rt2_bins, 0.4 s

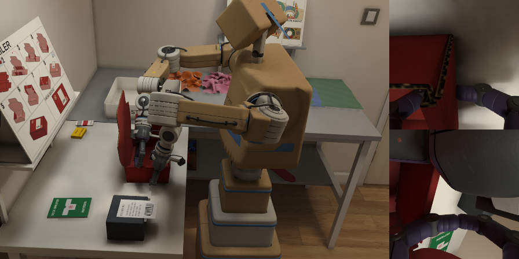R 413 144 885, 7 73 -68, -27 67 69, 0, tips 0 -2 128, 0 9 130. L 369 116 807, 28 -7 -96, 0 100 -7, 4, tips 0 8 128, 0 -12 130. Base. Camera 298 1190 1680, -6 -85 -52, -100 3 6

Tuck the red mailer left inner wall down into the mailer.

0 131 132 142 128 125 128 255 128 127 128 128 129 128 130 129 128 128 128 128 255 128 129 128 128 129 128 128 128 128
